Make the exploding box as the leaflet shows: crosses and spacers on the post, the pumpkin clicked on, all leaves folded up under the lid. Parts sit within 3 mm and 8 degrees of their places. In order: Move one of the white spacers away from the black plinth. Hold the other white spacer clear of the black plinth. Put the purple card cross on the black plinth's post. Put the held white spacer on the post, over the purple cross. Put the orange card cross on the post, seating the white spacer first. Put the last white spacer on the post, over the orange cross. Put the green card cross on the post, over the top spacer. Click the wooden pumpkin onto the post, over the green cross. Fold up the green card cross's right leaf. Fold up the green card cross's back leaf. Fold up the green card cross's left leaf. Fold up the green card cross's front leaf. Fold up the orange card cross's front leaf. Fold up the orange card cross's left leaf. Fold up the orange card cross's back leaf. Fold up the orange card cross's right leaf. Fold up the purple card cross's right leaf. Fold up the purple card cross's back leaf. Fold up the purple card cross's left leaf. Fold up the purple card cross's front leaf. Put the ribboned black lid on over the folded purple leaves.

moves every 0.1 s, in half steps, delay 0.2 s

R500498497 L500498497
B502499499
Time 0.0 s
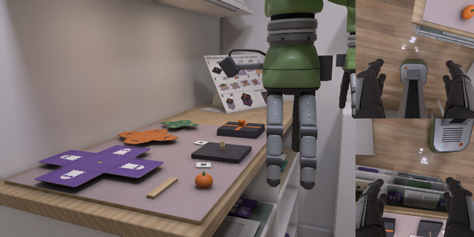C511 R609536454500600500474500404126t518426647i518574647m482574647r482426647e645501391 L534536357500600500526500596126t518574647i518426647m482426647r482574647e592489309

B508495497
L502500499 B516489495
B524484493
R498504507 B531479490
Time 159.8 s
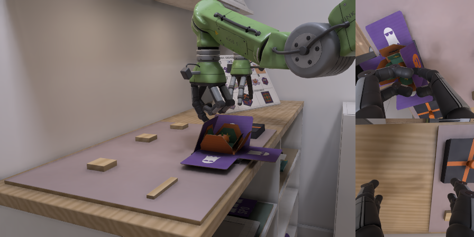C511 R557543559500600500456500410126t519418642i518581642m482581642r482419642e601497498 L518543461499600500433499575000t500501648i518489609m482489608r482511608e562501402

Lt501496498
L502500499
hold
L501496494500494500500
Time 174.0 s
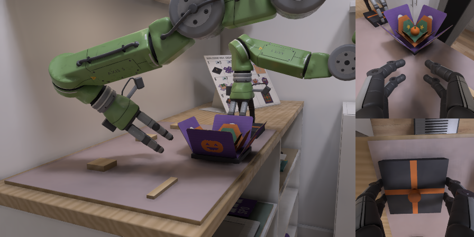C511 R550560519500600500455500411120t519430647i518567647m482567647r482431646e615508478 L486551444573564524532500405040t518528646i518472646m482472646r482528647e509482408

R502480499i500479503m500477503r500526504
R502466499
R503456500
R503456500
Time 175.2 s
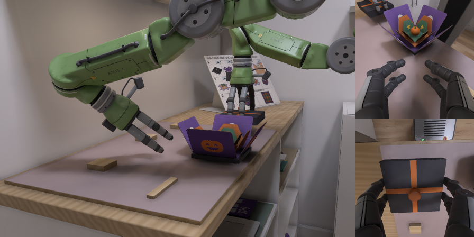C511 R550548517500600500455500411117t519432648i518565647m482565647r482433647e614504478 L486551444573564524532500405040t518528646i518472646m482472646r482528647e509482408

R496434405496500505500
R496438385496500511500
R496454372492502519500
R498472368488500524500
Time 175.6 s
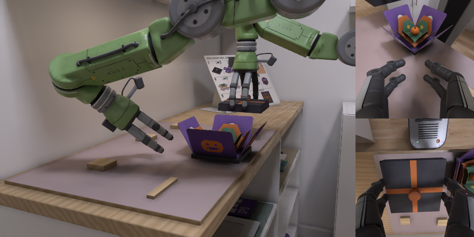C511 R549535500497600500455498411117t519432648i518565647m482565647r482433647e618499476 L486551444573564524532500405040t518528646i518472646m482472646r482528647e509482408

R498484378487498522500
R498488394490498520500
R499492423491500514500e511520512
R499494453492500509500
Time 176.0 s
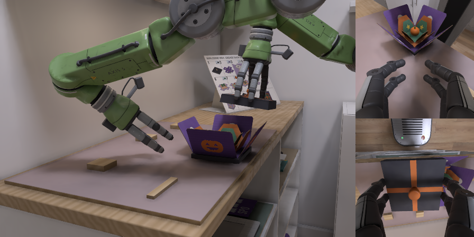C511 R548529474481598494456486411116t519433648i518565647m482565647r482433647e627504476 L486551444573564524532500405040t518528646i518472646m482472646r482528647e509482408

R501498474
R502498486498498504500
hold
R502498499498500501500
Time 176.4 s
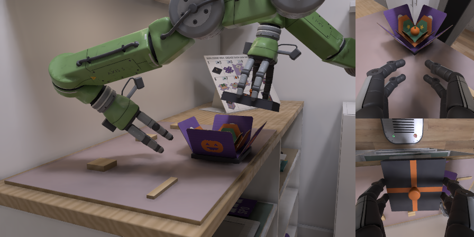C511 R547529465476597491457481412116t519433648i518565647m482565647r482433647e628507478 L486551444573564524532500405040t518528646i518472646m482472646r482528647e509482408

hold
R502500499
hold
Ri500478503r500526503
R502500499 L506500501
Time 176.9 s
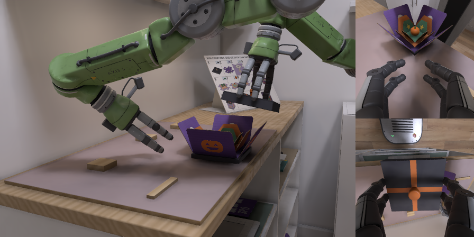C511 R547528465475596490458480412116t519433648i518565647m482565647r482433647e629508478 L486551444573564524532500405040t518528646i518472646m482472646r482528647e509482408

R498508497503500500500 L523506508
R491516494504500499500 L541514514
R486524495503502500500 L548514514501500502500
R485530494 L546510515
R481520492 L546506515500500500500
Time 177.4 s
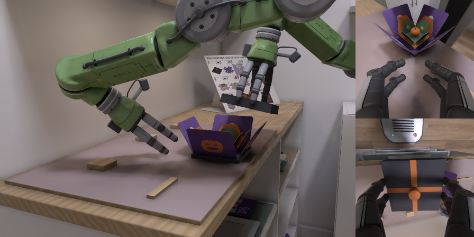C511 R546530464475596492458481411116t519433648i518565647m482565647r482434647e627509478 L490552446573564524532500405040t518528646i518472646m482472646r482528647e513485408

R477508492 L545504513
R470496490 L542502513
R465492487 L540500513
R461488485 L532500509
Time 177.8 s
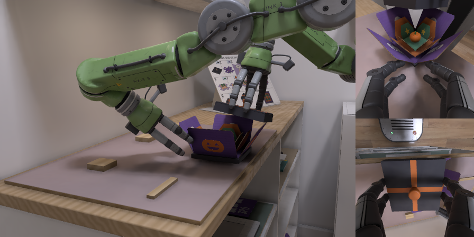C511 R541535463475596492457482412116t519433648i518565647m482565647r482434647e624511478 L499554449572565524532500405040t518528646i518472646m482472646r482528647e523490407

R462488486 L525500506
R465492487 L516498505
R472494489500500500500 L512498503
R478496491502500496500
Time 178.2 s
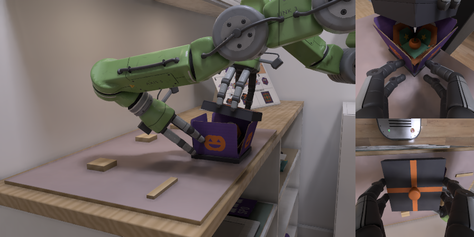C511 R533533460475597492457482411116t519433648i518565647m482565647r482434647e615511476 L506555451572565524532500405040t518528646i518472646m482472646r482528647e529493407

R484500495502500493500
R489504496505500486500
R492506496507500480500
R492510496509498476500e457454490 Le498502501
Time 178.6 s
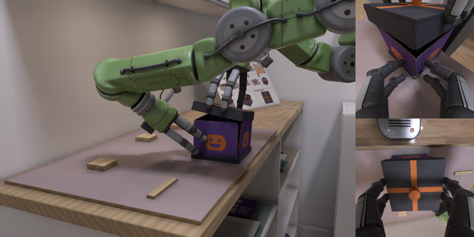C511 R528533458478597493456484411116t519433648i518565647m482565647r482434647e608509475 L507554451572564524532500405040t518528646i518472646m482472646r482528647e530493407

R492512496509500476500
R496514498507500482500 L499500498
R502516499t500511502r500526504 L496500498
R503512500500500497500 L486496495
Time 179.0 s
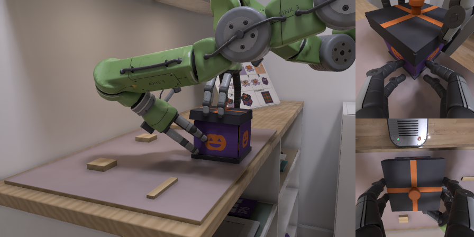C511 R526535457495600499455497411116t519433648i518565647m482565647r482434647e599501473 L507554451573564524532500405040t518528646i518472646m482472646r482528647e530493407

R503508500 L477496490
R503506500 L465492487
L458490484
R503502500 L459488486
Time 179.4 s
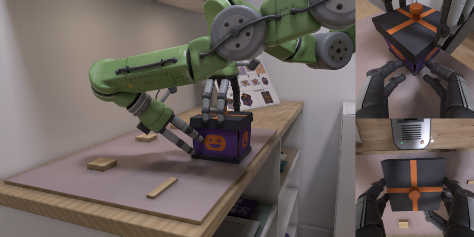C511 R526538457500600501455501411116t519433648i518565647m482565647r482434647e597501473 L504554450573564524532500405040t518528646i518472646m482472646r482528647e527492407

L469488488
R503500500 L484492495
hold
hold
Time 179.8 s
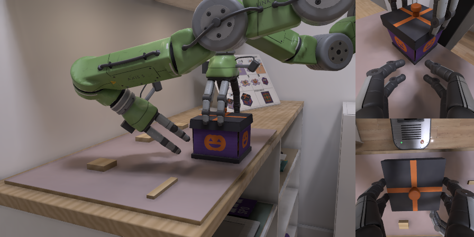C511 R526539457499600501455500411116t519433648i518565647m482565647r482434647e598501473 L495552447573564525532500405040t518528646i518472646m482472646r482528647e519487407

hold
hold
hold
L504496502
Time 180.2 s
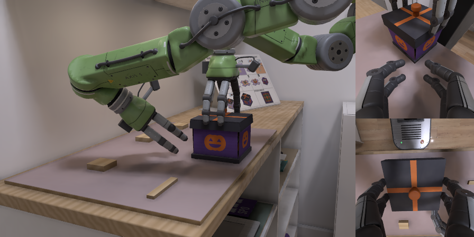C511 R526539457499600501455500411116t519433648i518565647m482565647r482434647e598502473 L495552447573564524532500405040t518528646i518472646m482472646r482528647e518487408

hold
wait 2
Rt500508502i500484503m500483503r500520503 L488496494t500503500i500497500m500497500r500503500
Rt500503500i500495501m500494501r500507501 L472492489t500509500i500491500m500491500r500509500
Rt500499500i500501500m500501500r500499500 L451488482t500514500i500486500m500486500r500514500
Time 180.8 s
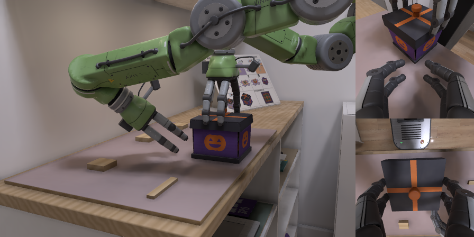C511 R526539457499600501455500411115t519433648i518565647m482565647r482434647e597502473 L495552448573564524532500405040t518528646i518472646m482472646r482528647e519487408

R500498500t500499500i500501500m500501500r500499500 L439484479i500488500m500488500r500512500
R500486500t500499501i500501501m500501501r500499501 L444484479500500500500
R503470500t500499501i500502501m500501501r500499501e497470500 L461488485
R504452499t500495500i500506500m500505500r500495500e500454500 L484494492
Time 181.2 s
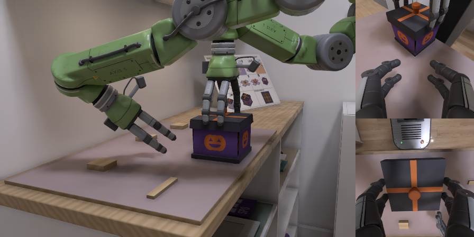C511 R526539457499600501455500411120t519431647i518567647m482568647r482431647e597502473 L485550444573564525532500405064t518541646i518460647m482460647r482540647e509482408

R507440510t500490496i500511497m500510497r500490497e500448503 L498496497
R512446549i500509496m500509496e508454511 Le498500501
R516464591m500506497r500495497e518470521 Le500504500
R520484620
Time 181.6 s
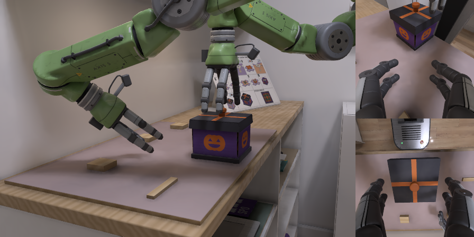C511 R526530458499600501455500411126t519425647i518574647m482573647r482426647e598493473 L479549442573563525532500405069t518543646i518457646m482458646r482542647e502477408

R522496632t500500499
R521500624
R518500604
R514500572e497504512
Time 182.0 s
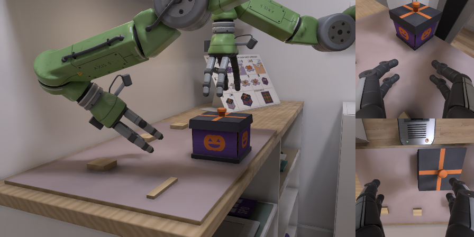C511 R529525481499600500455499411126t519420644i518579644m482579644r482421644e602489477 L479549442573564524532500405069t518543646i518457646m482458646r482542647e502478408

R511500544
R507500522
R504500512
R502500506
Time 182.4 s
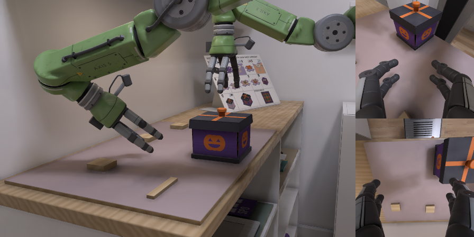C511 R532525497499600500455499411126t519421643i518579643m482579644r482421644e603489480 L479549442573564524532500405069t518543646i518457646m482458646r482542647e502478408

R502498503
hold
hold
hold
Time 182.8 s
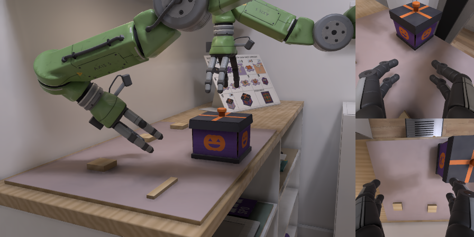C511 R532525499499600501455500411126t519421643i518579643m482579644r482421644e603489480 L479549442573564524532500405069t518543646i518457646m482458646r482542647e502478408

hold
hold
L506496498
hold
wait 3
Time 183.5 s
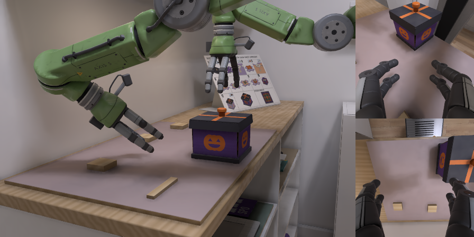C511 R532525499500600501455500411126t519421643i518579643m482579644r482421644e603489480 L480549442573564525532500405069t518543646i518457646m482458646r482542647e503478408

hold
hold
hold
hold
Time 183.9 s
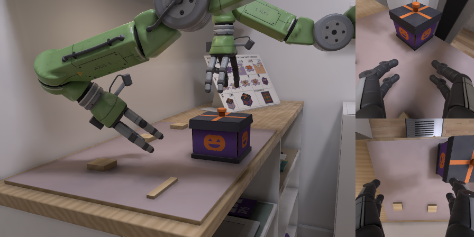C511 R532525499499600501455500411126t519421643i518579643m482579644r482421644e603489480 L480549442573564524532500405069t518543646i518457646m482458646r482542647e503478408

hold
hold
hold
hold
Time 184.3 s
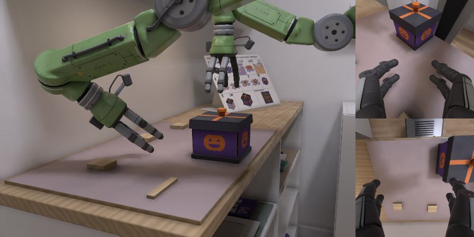C511 R532525499499600501455500411126t519421643i518579643m482579644r482421644e603489480 L479549442573564524532500405069t518543646i518457646m482458646r482542647e503478408

done
